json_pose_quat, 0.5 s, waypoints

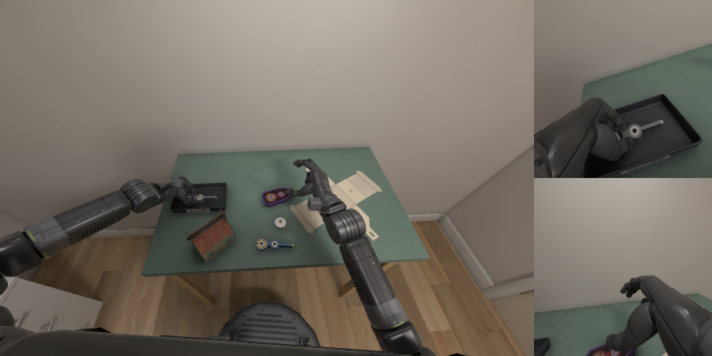R 489 -55 949, 50 66 -56, 85 -28 44, 78, tips 15 0 124, 23 93 125, 6 94 125, -10 40 66, -21 39 60. L 482 295 822, 7 -38 -92, -98 -19 0, 3, tips 15 -32 124, 16 -56 126, 7 -44 66, -10 -42 59, -22 -41 53. Base. Head 3 50. Camera 69 6 1452, 64 4 -77, 6 -100 0
{"right": {"position": [0.489, -0.055, 0.949], "rotation": [0.086, -0.653, -0.593, -0.464], "gripper": 0.078, "thumb": [0.015, 0.000, 0.124], "index": [0.023, 0.093, 0.125], "middle": [0.006, 0.094, 0.125], "ring": [-0.010, 0.040, 0.066], "little": [-0.021, 0.039, 0.060]}, "left": {"position": [0.482, 0.295, 0.822], "rotation": [0.128, 0.755, -0.625, 0.151], "gripper": 0.003, "thumb": [0.015, -0.032, 0.124], "index": [0.016, -0.056, 0.126], "middle": [0.007, -0.044, 0.066], "ring": [-0.010, -0.042, 0.059], "little": [-0.022, -0.041, 0.053]}, "base": [0.000, 0.000, 0.000], "head": [0.057, 0.876]}

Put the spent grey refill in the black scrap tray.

{"right": {"thumb": [0.015, -0.001, 0.124], "index": [0.024, 0.093, 0.125], "middle": [0.007, 0.094, 0.125], "little": [-0.021, 0.039, 0.059]}, "left": {"position": [0.482, 0.295, 0.847], "rotation": [0.127, 0.756, -0.623, 0.156], "gripper": 0.012, "thumb": [0.015, -0.025, 0.124], "index": [0.015, -0.064, 0.126], "middle": [0.007, -0.044, 0.067], "ring": [-0.010, -0.042, 0.060], "little": [-0.021, -0.041, 0.054]}}
